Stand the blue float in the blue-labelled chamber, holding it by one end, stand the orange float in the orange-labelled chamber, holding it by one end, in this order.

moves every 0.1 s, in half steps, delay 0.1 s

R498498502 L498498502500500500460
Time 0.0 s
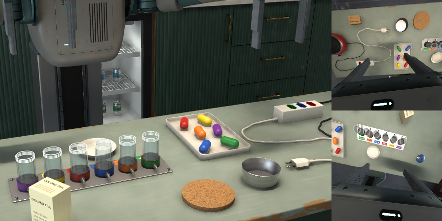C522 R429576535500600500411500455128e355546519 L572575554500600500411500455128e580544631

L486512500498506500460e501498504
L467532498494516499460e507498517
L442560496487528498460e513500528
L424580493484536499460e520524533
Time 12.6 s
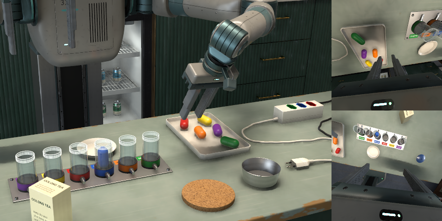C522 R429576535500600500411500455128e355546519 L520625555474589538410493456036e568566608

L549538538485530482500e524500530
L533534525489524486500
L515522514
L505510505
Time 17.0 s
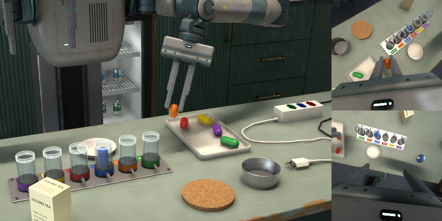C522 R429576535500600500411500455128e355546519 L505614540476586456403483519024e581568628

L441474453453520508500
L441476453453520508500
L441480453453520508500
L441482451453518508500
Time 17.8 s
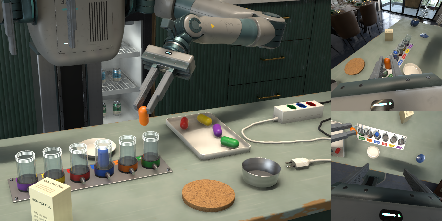C522 R429576535500600500411500455128e355546519 L485608523456551426412493547024e578586627

L453504462461516507500
L465508474470512505500
L481508487482506503500
hold
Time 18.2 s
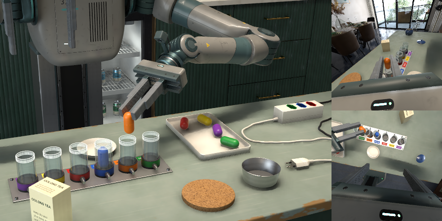C522 R429576534500600500411500455128e355546519 L478610517449536422416500554024e575597626

hold
L500498502498500500500
hold
hold
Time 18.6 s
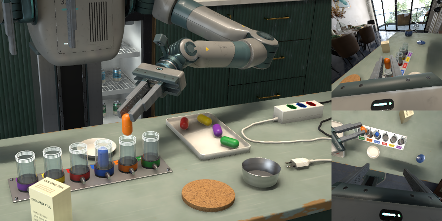C522 R429576535500600500411500455128e355546519 L478610517449534421416500555024e575598627

hold
L498518502
L496536503e496518503
L496552503e495528507
L498552502e493530507
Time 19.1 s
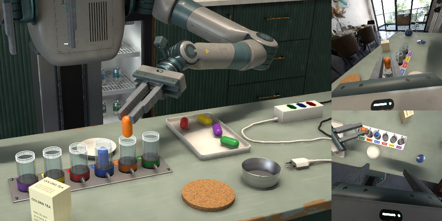C522 R429576535500600500411500455128e355546519 L478614517449534421416500555024e574601628

L500544502e493530509
L500534502
L498522502
hold
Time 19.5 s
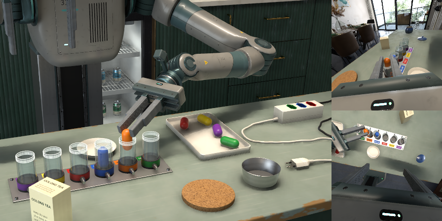C522 R429576535500600500411500455128e355546519 L478621517449534421416500555024e573605629

hold
L500498502
hold
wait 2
L500498502500500500526
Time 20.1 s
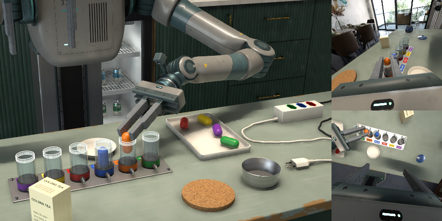C522 R429576535500600500411500455128e355546519 L478622517449534421416500554024e573606629

hold
hold
hold
L498494502
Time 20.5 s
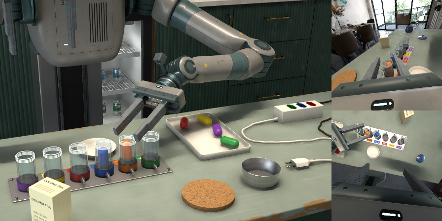C522 R429576535500600500411500455128e355546519 L478622517449534421416500555050e573606629

L501472508
L506446513
L515418526
L523404537
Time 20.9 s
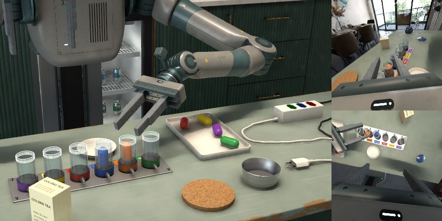C522 R429576534500600500411500455128e355546519 L479617518449534421416500554050e574604629

L523410539
L520430533
L512458522
hold
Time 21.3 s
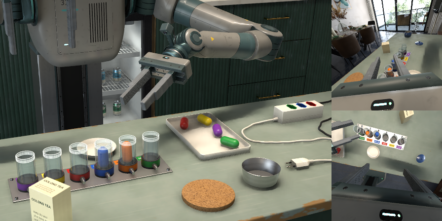C522 R429576535500600500411500455128e355546519 L483603524449534421416500554050e580592633

hold
hold
hold
hold
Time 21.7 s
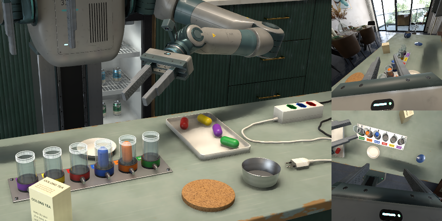C522 R429576534500600500411500455128e355546519 L483602524449534421416500554050e580592633

hold
hold
hold
hold
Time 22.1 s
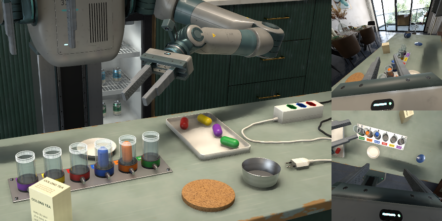C522 R429576535500600500411500455128e355546519 L483602524449534421416500554050e580592633

hold
hold
hold
hold
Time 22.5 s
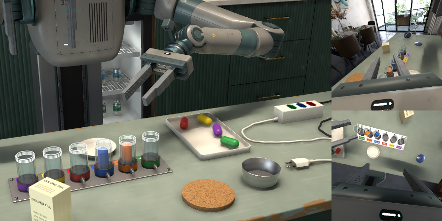C522 R429576535500600500411500455128e355546519 L483602524449534421416500554050e580592633

done
